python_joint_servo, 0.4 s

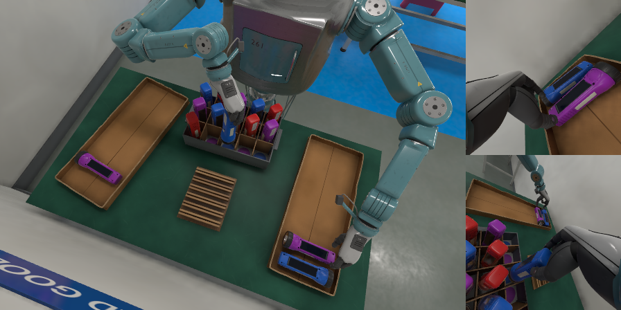R joints 80 31 -62 126 64 -87 40, 414 -34 1033, -2 -2 -100, 69 72 -3, 22, tips 15 21 124, 15 72 125, 7 45 63. L joints 79 51 -90 64 66 -24 25, 672 405 860, 21 -1 -98, -98 5 -21, 30, tips 15 -15 124, 15 -77 125, 6 -44 74. Torso joints 293. Base. Camera 777 69 1642, -37 -9 -93, -34 94 5
right.servo_j([1.395, 0.535, -1.087, 2.196, 1.114, -1.520, 0.698])
right.gripper.move(0.022)
right.move_thumb(0.015, 0.021, 0.124)
right.move_index(0.015, 0.072, 0.125)
right.move_middle(0.007, 0.045, 0.063)
left.servo_j([1.374, 0.897, -1.578, 1.115, 1.148, -0.416, 0.444])
left.gripper.move(0.030)
left.move_thumb(0.015, -0.015, 0.124)
left.move_index(0.015, -0.077, 0.125)
left.move_middle(0.006, -0.044, 0.074)
torso.move(0.293)
base.move(0.000, 0.000, 0.000)

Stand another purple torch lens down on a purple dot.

right.gripper.move(0.007)
right.move_thumb(0.017, 0.037, 0.121)
right.move_index(0.017, 0.057, 0.122)
right.move_middle(0.007, 0.044, 0.064)
left.servo_j([1.347, 0.862, -1.577, 1.064, 1.150, -0.387, 0.434])
left.move_index(0.015, -0.078, 0.125)
left.move_middle(0.007, -0.044, 0.074)
